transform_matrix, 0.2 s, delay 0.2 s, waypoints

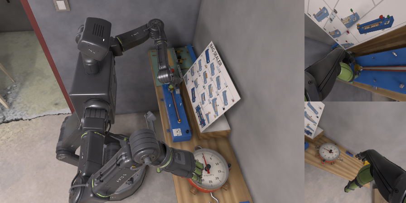R 343 -478 428, 0 0 -100, 100 0 0, 96, tips 15 -12 123, 21 106 124, 4 106 125, -13 107 122, -28 104 102. L 426 162 83, -14 19 -97, -82 -57 1, 7, tips 14 -31 124, 15 -63 125, 7 -44 68, -10 -40 60, -21 -40 54. Base. Camera 233 -730 1095, 5 62 -79, 100 -5 3
right matrix: -0.002 1.000 0.000 0.343 1.000 0.002 -0.001 -0.478 -0.001 0.000 -1.000 0.428; gripper: 0.096; thumb: 0.015 -0.012 0.123; index: 0.021 0.106 0.124; middle: 0.004 0.106 0.125; ring: -0.013 0.107 0.122; little: -0.028 0.104 0.102
left matrix: 0.553 -0.821 -0.141 0.426 -0.800 -0.570 0.185 0.162 -0.232 0.010 -0.973 0.083; gripper: 0.007; thumb: 0.014 -0.031 0.124; index: 0.015 -0.063 0.125; middle: 0.007 -0.044 0.068; ring: -0.010 -0.040 0.060; little: -0.021 -0.040 0.054
base: 0.000 0.000 0.000

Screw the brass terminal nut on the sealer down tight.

right matrix: -0.001 1.000 0.000 0.342 1.000 0.001 0.001 -0.478 0.001 0.000 -1.000 0.429
left matrix: 0.361 -0.928 -0.089 0.425 -0.903 -0.371 0.214 0.162 -0.232 0.003 -0.973 0.083; gripper: 0.000; thumb: 0.020 -0.067 0.107; index: 0.022 -0.028 0.107; middle: 0.007 -0.044 0.064; ring: -0.010 -0.041 0.058; little: -0.021 -0.041 0.052
base: 0.000 0.000 -0.001
